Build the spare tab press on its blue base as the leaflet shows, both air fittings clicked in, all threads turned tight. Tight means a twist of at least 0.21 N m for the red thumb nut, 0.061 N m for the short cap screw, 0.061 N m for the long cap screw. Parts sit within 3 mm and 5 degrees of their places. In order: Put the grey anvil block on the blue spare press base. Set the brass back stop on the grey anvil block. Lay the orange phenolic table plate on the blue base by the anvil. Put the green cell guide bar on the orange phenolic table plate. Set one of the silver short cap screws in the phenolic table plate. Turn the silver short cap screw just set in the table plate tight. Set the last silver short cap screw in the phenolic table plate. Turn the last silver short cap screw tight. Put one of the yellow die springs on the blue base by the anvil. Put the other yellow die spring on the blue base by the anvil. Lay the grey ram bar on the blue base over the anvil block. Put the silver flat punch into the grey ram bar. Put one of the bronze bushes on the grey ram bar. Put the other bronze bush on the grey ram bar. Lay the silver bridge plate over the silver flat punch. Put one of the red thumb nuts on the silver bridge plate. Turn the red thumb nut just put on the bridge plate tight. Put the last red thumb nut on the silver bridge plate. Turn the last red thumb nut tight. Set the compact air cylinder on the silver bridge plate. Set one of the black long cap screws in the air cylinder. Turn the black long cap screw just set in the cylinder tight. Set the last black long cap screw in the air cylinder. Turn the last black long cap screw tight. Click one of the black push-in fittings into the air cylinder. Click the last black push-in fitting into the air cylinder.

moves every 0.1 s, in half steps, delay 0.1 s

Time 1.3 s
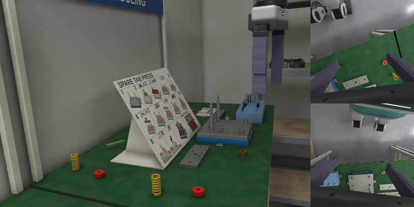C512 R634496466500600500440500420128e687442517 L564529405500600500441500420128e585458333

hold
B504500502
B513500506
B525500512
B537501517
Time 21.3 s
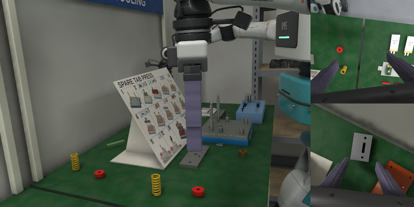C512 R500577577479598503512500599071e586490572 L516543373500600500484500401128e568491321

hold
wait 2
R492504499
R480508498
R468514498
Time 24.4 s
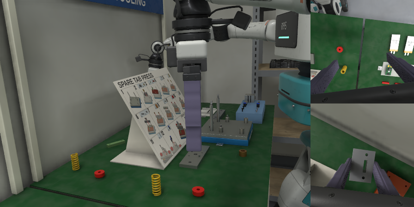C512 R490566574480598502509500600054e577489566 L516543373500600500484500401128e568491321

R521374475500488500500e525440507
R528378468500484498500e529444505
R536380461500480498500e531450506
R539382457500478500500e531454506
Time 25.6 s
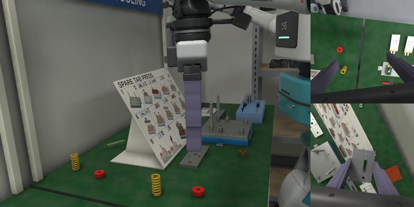C512 R523517541485599492448499585054e599468574 L516543373500600500484500401128e568491321

R572554425496460500500e531526520
R568568429496462500500e524530519
R566574432496462500500e518528514
R566576432498464500500e514526512
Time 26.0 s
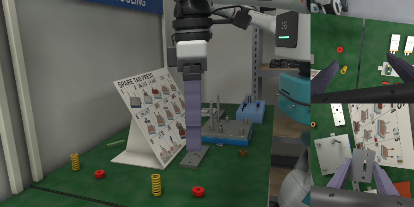C512 R538531525488598486424500566054e606473578 L516543373500600500484500401128e568491321

R565576434498464500500e505522507
R554570445496470500500e498522504
R541564459496478500500e496520502
R525554477498486500500e494516501
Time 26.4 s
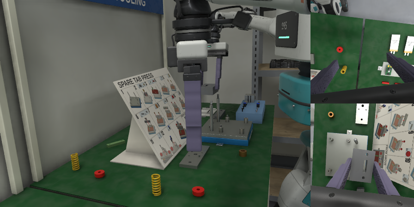C512 R551548512490598482411499545054e607479580 L516543373500600500484500401128e568491321

R511548491e494512501
R502544498
R502544500
R502544500
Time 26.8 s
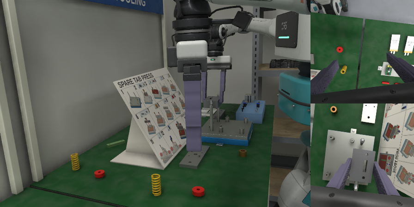C512 R553560510491598481409500542054e606482580 L516543373500600500484500401128e568491321

R500544500
R500540500
R502536500
R502526500
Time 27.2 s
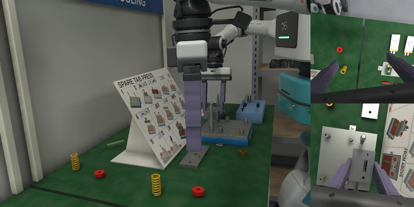C512 R553571510491598481409500542054e603486580 L516543373500600500484500401128e568491321

R500514500
R500504500
hold
hold
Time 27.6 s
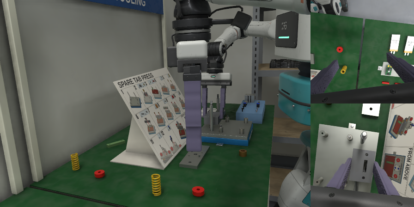C512 R553575510491598481409500542054e602488580 L516543373500600500484500401128e568491321

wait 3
R500496498
R500500498500498500500
R500502498
R500502500
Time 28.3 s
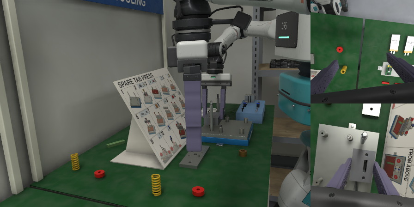C512 R553576509492598481409500541054e602488580 L516543373500600500484500401128e568491321

R502502500
R502504500
R502504500
R500502500
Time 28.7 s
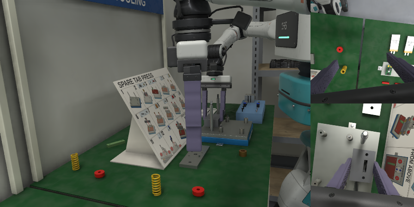C512 R553578509492598481409500541054e601489580 L516543373500600500484500401128e568491321

R500502500
R500502500
hold
hold
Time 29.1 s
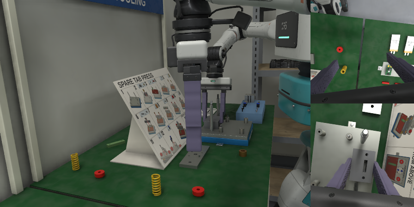C512 R553579509492598481409500541054e601489580 L516543373500600500484500401128e568491321

hold
R500500498500500500510
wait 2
R502500500
hold
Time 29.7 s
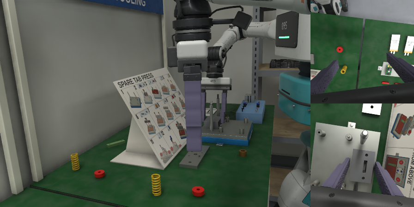C512 R553579509491598481409500541064e600489580 L516543373500600501484500401128e568491321

hold
R502492500e500490498
R500476500
R500466500
R500464500
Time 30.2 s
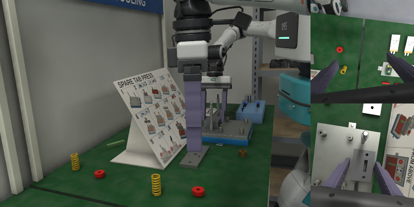C512 R553577509491598481409500541064e601488580 L516544373500600500484500401128e568491321

R500472500
hold
hold
R500500500
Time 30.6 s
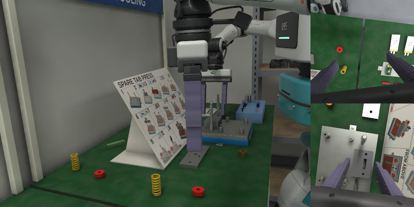C512 R553571509491598481409500541064e603486580 L516543373500600501484500401128e568491321

hold
R500492500
R500480500
R500460500
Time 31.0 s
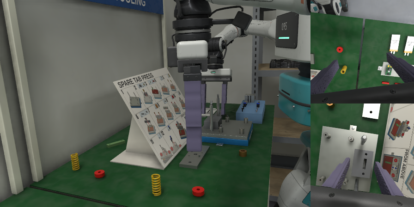C512 R553570509492598481409500541064e603486580 L516543373500600500484500401128e568491321

R500436500
R500422500
R500418500e512470499
R500430500e508472497
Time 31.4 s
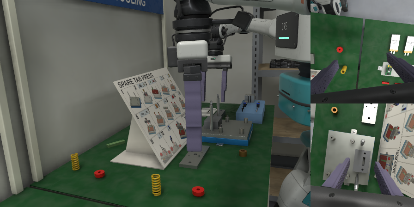C512 R553556509491598481409500541064e605483580 L516543373500600501484500401128e568491321

R500450500e506482499
R500474500
R500490500
hold
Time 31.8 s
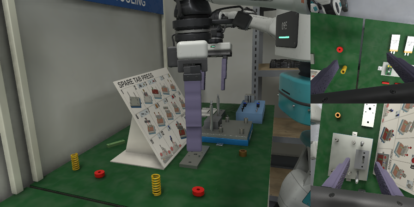C512 R553546509491598481409500541064e607478580 L516543373500600500484500401128e568491321

hold
hold
B500500495
B500500482
L500500502 B500500465
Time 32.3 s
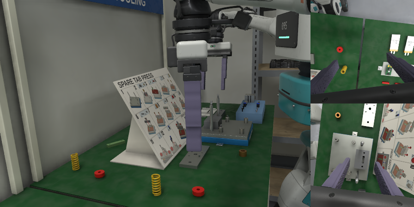C512 R553546510492598481409500541064e607478580 L516543374500600501483500401128e568491321

R500500502 L498500504 B500500450
R502500502 B500500442
R502500502 B500500441
B500500448
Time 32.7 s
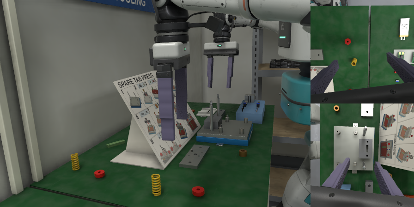C512 R563546520489598483415500553064e626478582 L507543391500600501470501405128e551491331

B500500462
B500500480
R498500498 L500500498
L500500496
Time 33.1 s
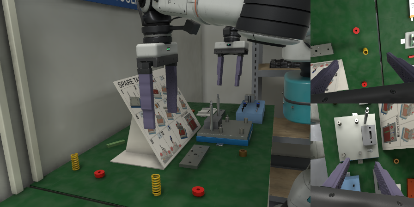C512 R573546527487598484422500563064e643479581 L501543406500600500459500409128e538491341

hold
R500500500
hold
hold
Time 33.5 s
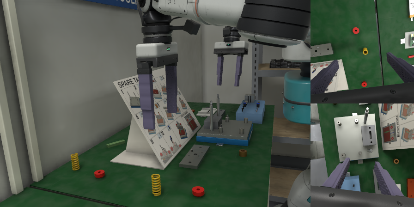C512 R572546527487598484422500563064e642478581 L501543405500600501459500409128e538491341

R514506512502498500460
R529514527502496498460
R550526548504494498460
R568534566507490495500
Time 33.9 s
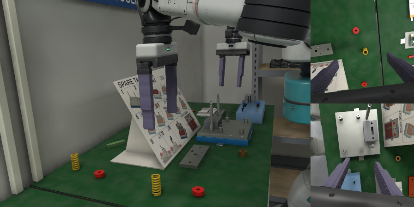C512 R576548531488598485421500561054e646481581 L501543405500600501459501409128e538491341

R582540577509488495480
R586542582509488493500
R587542584509488493500
R587542584511488493500
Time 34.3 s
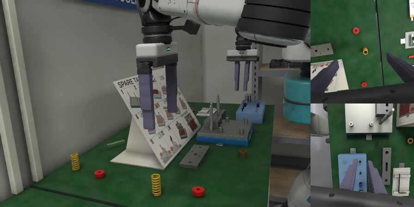C512 R594557548492599489416499554024e668494579 L501543405500600501459501409128e538491341

R588542582511488493500e587558451
R586542582509488493500e578554446
R582542581509488493500e566544446
R576538576509488495500e554530449
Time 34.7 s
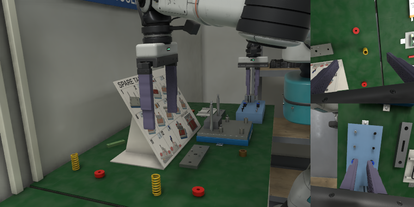C512 R613566566497600495411499546023e688507568 L501543405500600501459501409128e538491341

R559528557507492495500e536518463
R539516538505496495500
R517508520
R505502507
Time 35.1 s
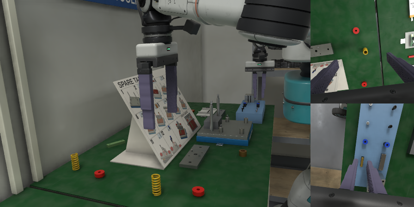C512 R624572576500600499409500542023e696512560 L501543405500600501459500409128e538491341

R500500502502498500500
hold
hold
R500508500
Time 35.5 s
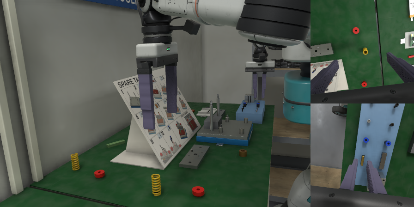C512 R624572577500600500409500541023e697512559 L501543405500600501459500409128e538491341

R500518500
R500526500500502500500
R498530500
R498526500
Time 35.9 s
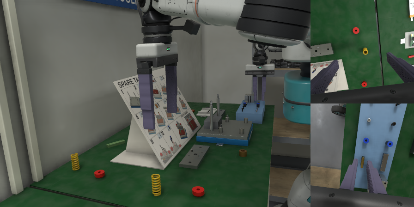C512 R624576577500600500409500541023e697511559 L501543405500600501459500409128e538491341

R500518500
R500508500e500506498
hold
hold
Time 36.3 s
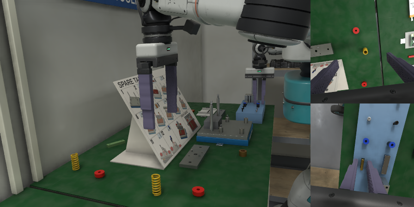C512 R624580577500600500409500542023e697511560 L501543405500600501459500409128e538491341

R500500500502500500477
hold
hold
hold
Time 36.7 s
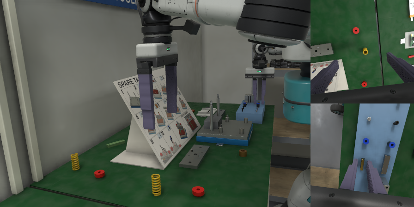C512 R624580577500600501409500541023e697511559 L501543405500600501459500409128e538491341

hold
hold
R500498500
R500488500
R500474500
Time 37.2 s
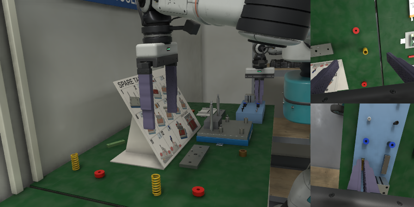C512 R624579577500600501409500542006e697511559 L501543405500600501459500409128e538491341

R500454500
R498438496e491502507
R484434484e480498519
R466440470e464484535
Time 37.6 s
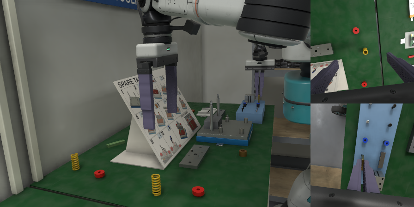C512 R623568576500600501409499542006e697511560 L501543405500600501459500409128e538491341

R444450452e446470551
R428460434e430460559
R419464427
R416464423
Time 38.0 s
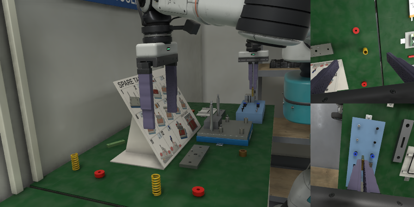C512 R610558565501600501409500542006e686506570 L501543405500600501459500409128e538491341

R416466421
R414466424
R414464424
R414464422e376426507
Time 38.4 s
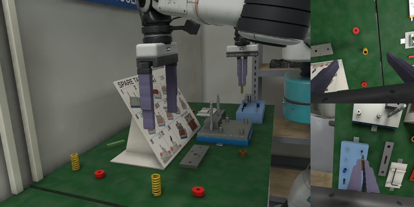C512 R592550548501600502409500542006e661490581 L501543405500600500459500409128e538491341

R414466422e378428492
R414466424e383436480
R412472422496498502500e386448469
R412480422
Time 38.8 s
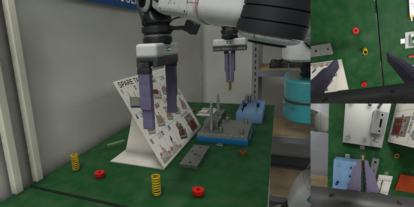C512 R574543531501600501409500541006e634474579 L501543405500600500459500409128e538491341

R419500427
R426526436
R440558451
R456584465
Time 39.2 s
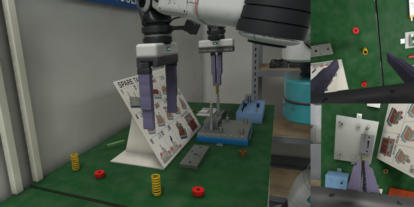C512 R557545516501600501409501541006e611469570 L501543405500600500459500409128e538491341

R471590475e454532483
R480580484
R487554493
R496530498
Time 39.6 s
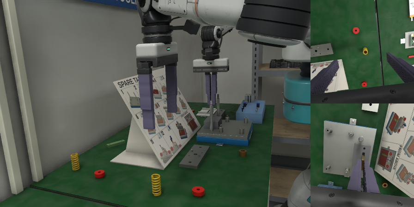C512 R552563511501600500409500541006e599475566 L501543405500600501459500409128e538491341

R498512500
R500504500
hold
hold
hold
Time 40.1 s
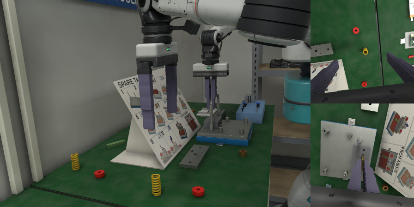C512 R552565511500600500409500541006e598477566 L501543405500600501459500409128e538491341

R500502502
R498506502
R500508500
R500508498502500502500
R500510500
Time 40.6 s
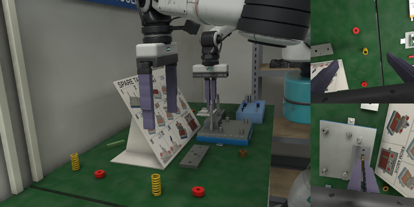C512 R552567511500600500409500541006e598478566 L501543405500600501459500409128e538491341

R500510500500500500500
R500510500
R500510500
R500510500
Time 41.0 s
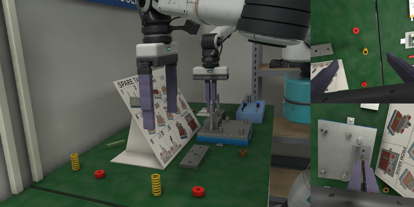C512 R551569511499600501409499541006e597479566 L501543405500600501459500409128e538491341

R500510500
R500510500
R500508500
R500508500
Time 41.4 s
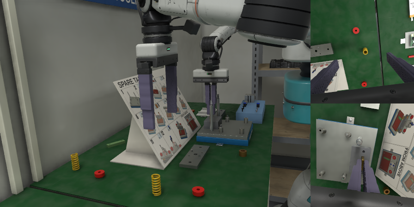C512 R551571511500600501409499541006e597480566 L501543405500600501459500409128e538491341

R500510500
R500510500
R500510500
R500510500
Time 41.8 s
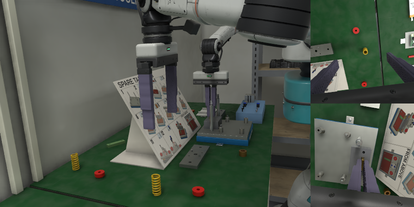C512 R551573511500600501409499541006e596481566 L501543405500600501459500409128e538491341

R500508500
R500504500
hold
hold
R500502500500500500511
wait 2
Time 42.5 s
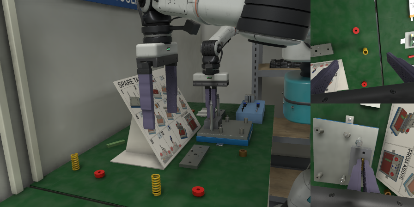C512 R551575511500600501409499541006e596482566 L501543405500600501459500409128e538491341

hold
hold
hold
R500494500
R500484500
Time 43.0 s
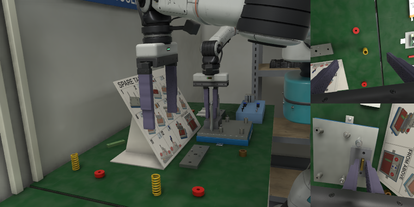C512 R551575511500600501409499541017e596482566 L501543405500600501459500409128e538491341

R500474500
R500472500
R502480500
R500492500
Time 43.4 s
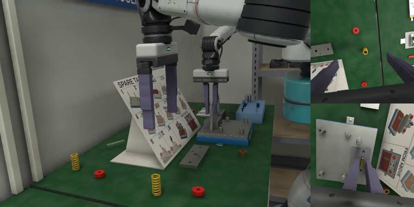C512 R551570511499600501409499541017e597480566 L501543405500600501459500409128e538491341

hold
hold
hold
R497486510500504500540
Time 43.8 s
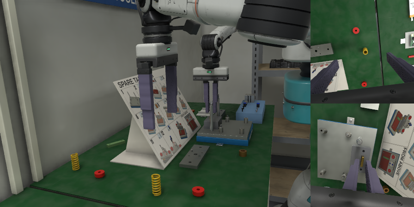C512 R551569511499600501409499541017e597480566 L501543405500600501459500409128e538491341

R493470523500512502540e519480508
R487448542500522504540e532470512
R481430561500530504540
R477428577500538504540
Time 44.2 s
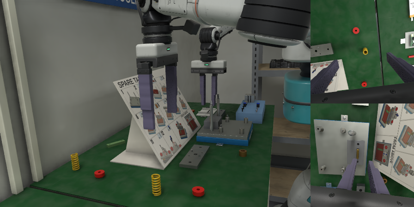C512 R549561518498600501414497551040e601476568 L501543405500600501459500409128e538491341

R474442586500546504540
R469474596501550506540
R466504603501552508540
R466532605499554508522
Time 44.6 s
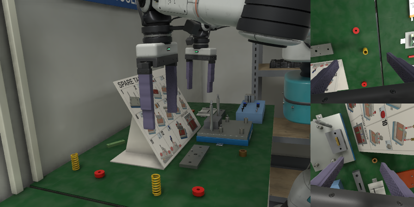C512 R543551537494600502437495578107e611473572 L501543405500600501459501409128e538491341

R468548605497554508500
R468554605497552508500e509526511
R466554605499552510500
R466554603499554510500
